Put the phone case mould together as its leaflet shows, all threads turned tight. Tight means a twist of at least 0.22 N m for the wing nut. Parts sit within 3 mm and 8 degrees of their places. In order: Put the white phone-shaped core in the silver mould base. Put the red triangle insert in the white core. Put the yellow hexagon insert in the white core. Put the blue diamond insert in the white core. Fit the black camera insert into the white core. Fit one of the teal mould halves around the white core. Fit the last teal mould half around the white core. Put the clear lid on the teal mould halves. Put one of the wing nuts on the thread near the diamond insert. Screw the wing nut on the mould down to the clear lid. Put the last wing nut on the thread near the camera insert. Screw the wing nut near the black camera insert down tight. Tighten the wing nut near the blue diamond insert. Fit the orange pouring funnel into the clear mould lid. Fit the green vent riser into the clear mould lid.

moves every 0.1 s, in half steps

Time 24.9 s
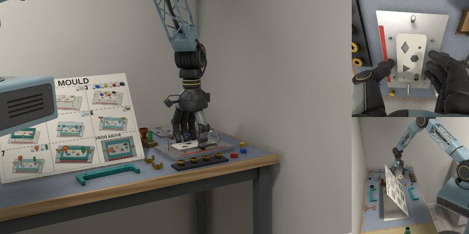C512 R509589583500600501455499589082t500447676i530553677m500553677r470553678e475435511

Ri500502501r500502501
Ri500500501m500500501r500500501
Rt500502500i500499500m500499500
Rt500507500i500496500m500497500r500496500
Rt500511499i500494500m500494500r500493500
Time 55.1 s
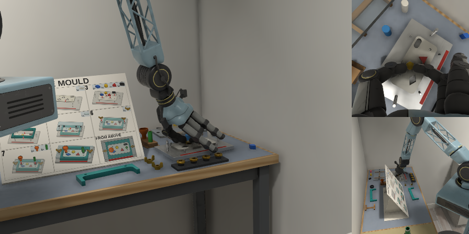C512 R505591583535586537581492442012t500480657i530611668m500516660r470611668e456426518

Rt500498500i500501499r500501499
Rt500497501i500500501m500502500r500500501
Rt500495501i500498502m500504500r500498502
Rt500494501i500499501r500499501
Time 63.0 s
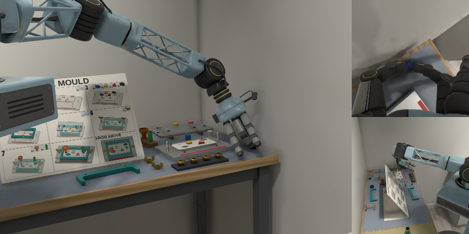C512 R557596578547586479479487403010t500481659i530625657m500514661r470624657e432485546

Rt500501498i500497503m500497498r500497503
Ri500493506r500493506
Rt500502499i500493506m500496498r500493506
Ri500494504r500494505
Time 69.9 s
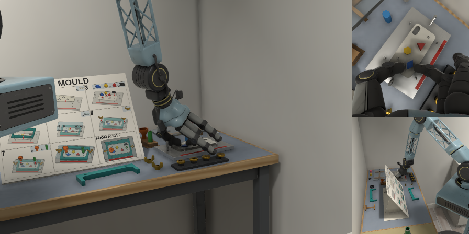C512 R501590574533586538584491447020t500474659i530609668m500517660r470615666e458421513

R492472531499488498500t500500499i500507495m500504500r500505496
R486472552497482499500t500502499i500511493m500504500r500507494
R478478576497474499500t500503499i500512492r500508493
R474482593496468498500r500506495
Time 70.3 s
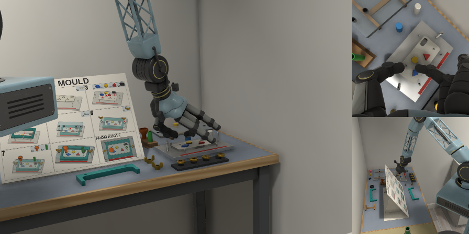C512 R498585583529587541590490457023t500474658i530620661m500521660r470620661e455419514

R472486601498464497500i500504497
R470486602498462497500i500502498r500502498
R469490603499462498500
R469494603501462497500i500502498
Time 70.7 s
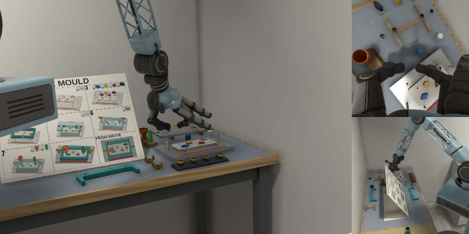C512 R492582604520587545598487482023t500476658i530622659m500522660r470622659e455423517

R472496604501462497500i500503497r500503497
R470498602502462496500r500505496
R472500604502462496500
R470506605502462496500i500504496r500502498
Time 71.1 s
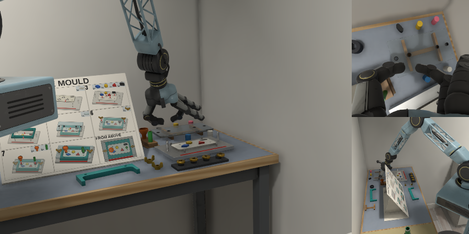C512 R486582625510587549598484508023t500476658i530622660m500522660r470624657e459432520

R470508605504462495500
R470510602507464496500
R474510593507468496500
R478508581505472497500
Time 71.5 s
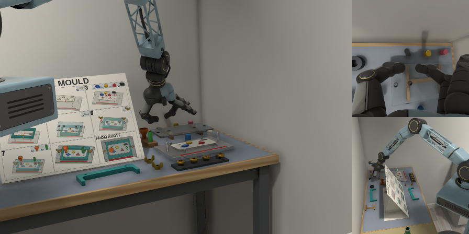C512 R480583646500585552593480532023t500476658i530622659m500522660r470624657e465447524

R483506559503478498500
R491504534504486500500
R497502514
hold
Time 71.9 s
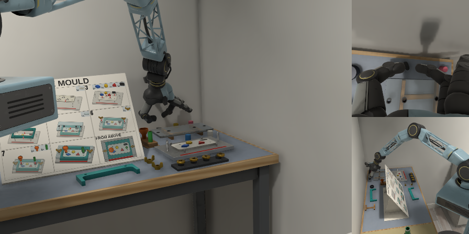C512 R477584654495585553588479542023t500476658i530622659m500522660r470624657e467455526

R498500501
hold
hold
hold
hold
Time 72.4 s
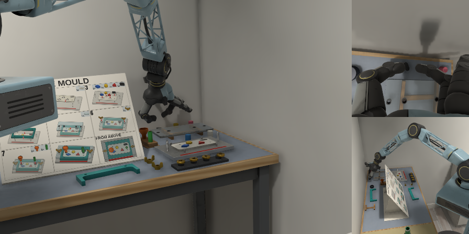C512 R477584654495584554588479541023t500476658i530622659m500522660r470624657e467455526

R501506497499496498500
R501516497497494499500
R501530497494490499500
R501540497494490499500
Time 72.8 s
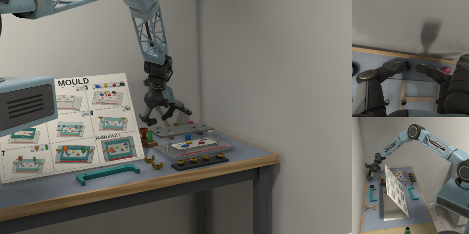C512 R477588654493586551586479546023t500476658i530622659m500522660r470624657e468458526

R501540497497492499500e516538502
R501536497e513532501
R502524499e507522503
R499514498e501510502
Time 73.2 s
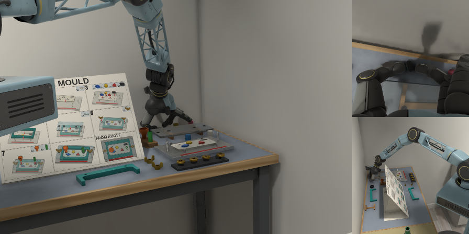C512 R477595653492586550585479549023t500476658i530622659m500522660r470624657e470465527

R500504500e502504499
hold
hold
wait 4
Rt500503500i500503497m500497500
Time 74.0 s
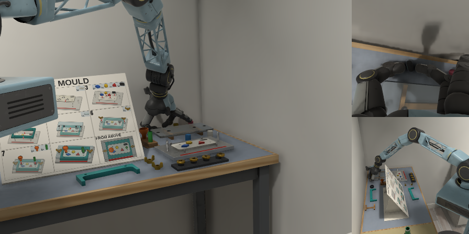C512 R477595653492586551585479548022t500476658i530622659m500522660r470624657e471465527

Rt500505500m500495500
hold
Rt500504500i500503497m500495500
Rt500503500m500495500
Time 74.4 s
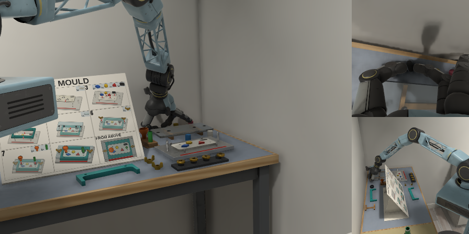C512 R477595653492586551585479548012t500481658i530621660m500516660r470624657e471465527

Rt500503500m500495500
Rt500504500m500495500
Rt500500499i500503497m500498499r500499501
Rt500501498i500500499m500498498r500494505
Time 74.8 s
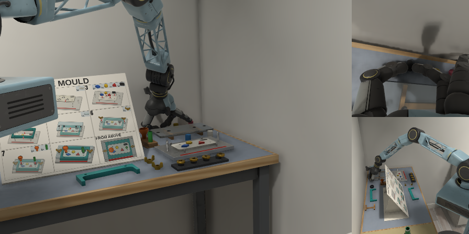C512 R477595653492586551585479548009t500482659i530620661m500514660r470624658e471465527

Rt500503498i500498501m500496498r500493506
Ri500498501r500492506
Ri500500499r500492506
R500498500i500502498r500493505
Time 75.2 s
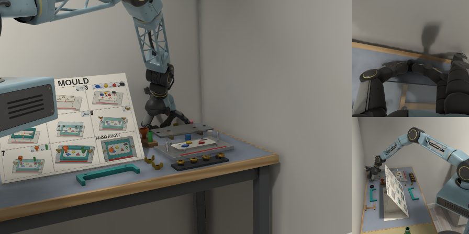C512 R477595653492586551585479548008t500482658i530612668m500513660r470614665e471465527

R500494500r500493505
R500488500
R500480500
R503472493498504501500
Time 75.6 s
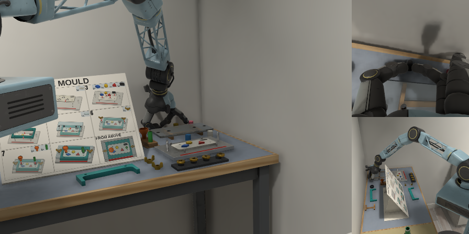C512 R477592653492586551585479548007t500483658i530610669m500513660r470609669e470464527

R510466482497512502500t500502499i500505496
R522466467493524504500i500506496r500500499
R534470450490538506500r500501499
R542478435487550509500
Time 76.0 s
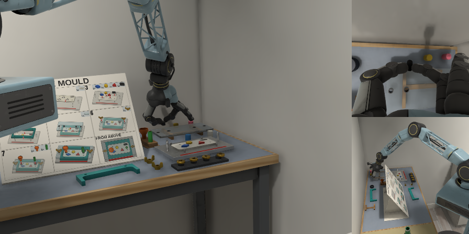C512 R482586646499588547594485531007t500483658i530613667m500513660r470609669e467453525

R548484424487558509500
R552488419488562508500
R554490418492564505500r500499501
R552490419493566504500i500501499
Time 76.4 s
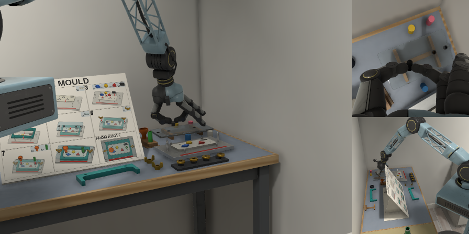C512 R493584629512591539599491490007t500483658i530614666m500513660r470610668e457440526

R552490419494566502500
R552488419497566499500
R552490419499566498500
R552490419503566498500
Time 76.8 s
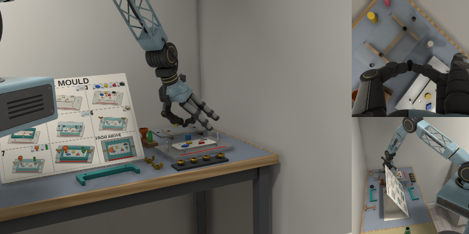C512 R503583615525592531587493452007t500483658i530612668m500513660r470609669e442433528

R552492419505564497500
R552494422506562494500
R548498426507558493500
R538508440507548493500
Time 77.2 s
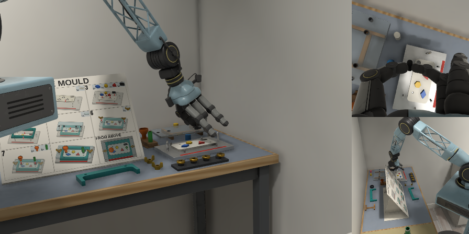C512 R514581597539590521556495417007t500483658i530612668m500513660r470609669e430433532

R528518456506536494500
R517522475502522496500
R508520490501510497500
R502512496
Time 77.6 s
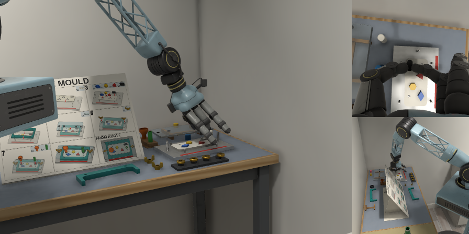C512 R518585593543588517544496410007t500483658i530612668m500513660r470609669e425438535

hold
hold
Rt500501499i500505496r500501499
R500500500
hold
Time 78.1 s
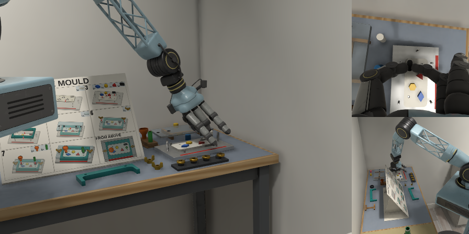C512 R518586592544588517544496410007t500482658i530612667m500513660r470610668e425438536

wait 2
R500504500
R500510500
R499516498
R499520498500502500500
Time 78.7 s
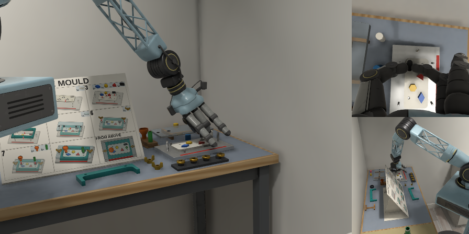C512 R518588592544588517544496410007t500482658i530612667m500513660r470610668e425440536

R499520498
R500516500
R500510500
R500506500
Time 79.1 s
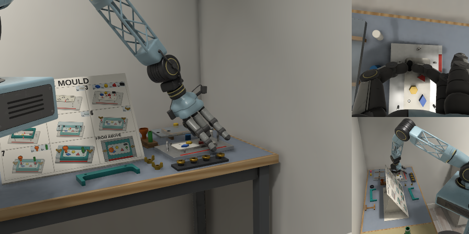C512 R517591592544588517543496410007t500482658i530612667m500512660r470610668e425442537

hold
hold
hold
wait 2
R500498500
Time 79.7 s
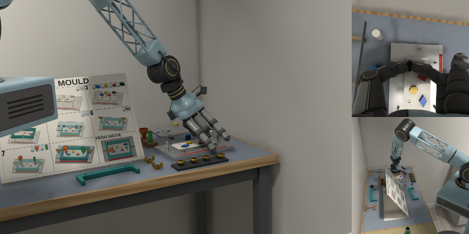C512 R517591592544588517543496410007t500482658i530612667m500512660r470610668e425443537

R500494500
R500488500
R500484500
R500486500
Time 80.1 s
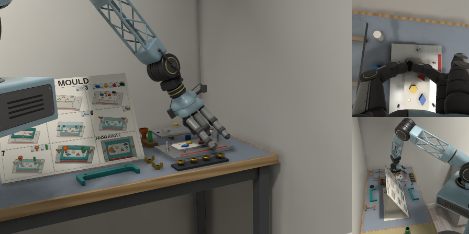C512 R517589592544588517543496410007t500482658i530612667m500512660r470610668e425441537

R500490500
hold
hold
hold
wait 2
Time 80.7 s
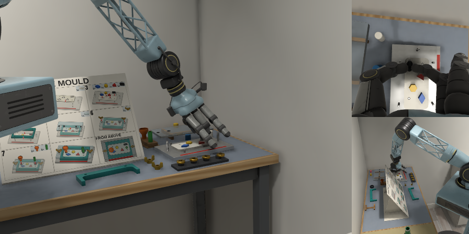C512 R517588592544588517543496410007t500482658i530612667m500512660r470610668e424440537

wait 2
R501502502500506500500e496506505
R501504502500512500500
R502510503500516500500
R501514502500516500500
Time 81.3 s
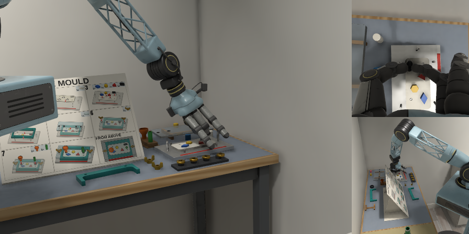C512 R518589593544589514537496407007t500482658i530612667m500512660r470610668e422443538

R501514502
R501514502
R500510500
R500508500
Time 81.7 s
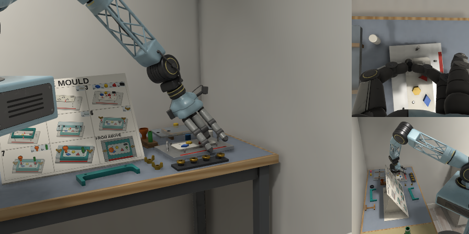C512 R518591593545588512533496406007t500482658i530612667m500513660r470610668e420447540

hold
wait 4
R500506500500502500500t500501500i500502498m500498499
Rt500499500i500501500m500499500
Ri500501500m500501500
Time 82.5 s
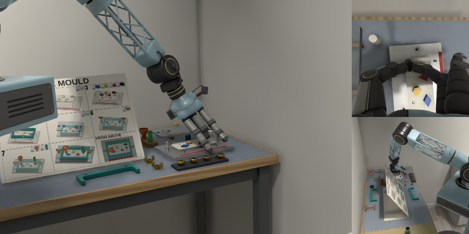C512 R518591593545588512532496406007t500482657i530611668m500513659r470610668e420447540

hold
Rt500498500m500502500
Rt500498500
Rt500496500m500503500
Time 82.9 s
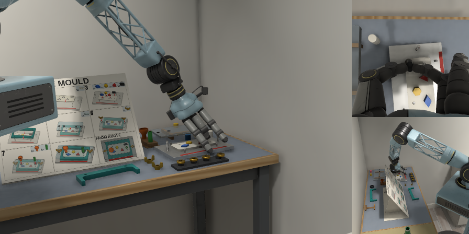C512 R518592593545588512532496406011t500481657i530611668m500515659r470610668e420447540

hold
Rt500496501
hold
Rr500499501
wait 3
Rt500500501
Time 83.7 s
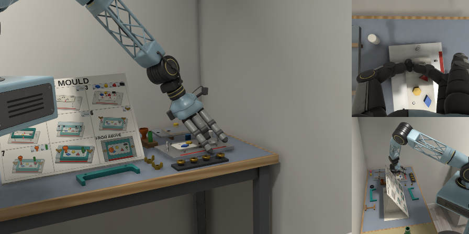C512 R518592593545588512533496406016t500478658i530611668m500517659r470610668e420447540

hold
Rt500501501
hold
Rr500498501
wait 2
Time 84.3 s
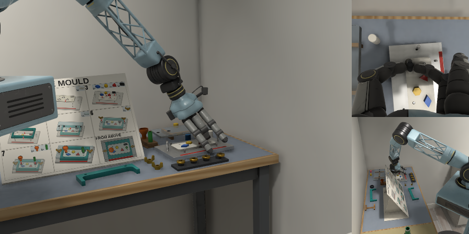C512 R518592593545588512533496406015t500478658i530611668m500517659r470610668e420447540

hold
hold
hold
Rt500501500
Rr500498501
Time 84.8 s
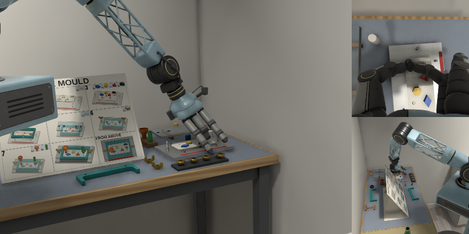C512 R518592593545588512533496406015t500479658i530611668m500517659r470610668e420447540

hold
Rt500500499
R500498500t500497500i500505496m500504501r500502498
R500492500i500507494r500505496
R500482500i500510492r500507494
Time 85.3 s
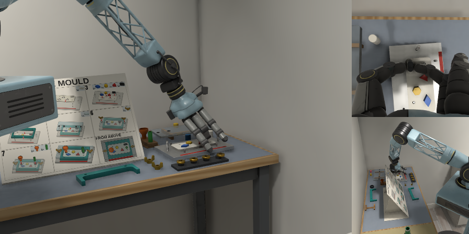C512 R518591593545588512533496406020t500477658i530613667m500520660r470613665e420447540

R500474500t500499500r500509494
R500474500i500507495
R500478500i500505496r500504497
R502488499i500505496r500505496
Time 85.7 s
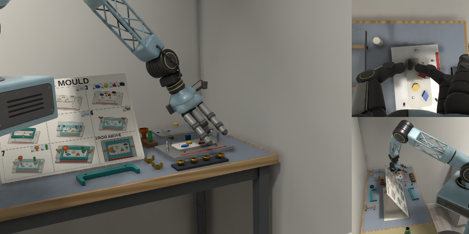C512 R518586593545588512533496406021t500476658i530621660m500521660r470620660e419444539

R502494499
Rt500501500
Ri500502498
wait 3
R500504500499494498500
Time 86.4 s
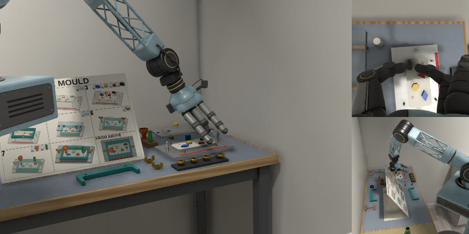C512 R518586593545588512532496406020t500477657i530623659m500521660r470625657e419443539

R499510498498490497500
R501520497498488497500
R499526498499490498500
R499524498
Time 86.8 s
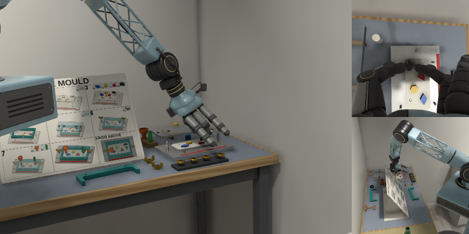C512 R518590593546588514539494408020t500477657i530623659m500521660r470625657e421444539

R500516500500496500500
hold
R500502500
hold
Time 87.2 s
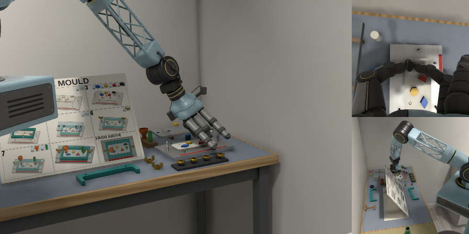C512 R518592593546588514541494409020t500477657i530623659m500521660r470625657e422445539

hold
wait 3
Rt500503500i500502498m500497500
Rt500505500m500495500
Rm500495500
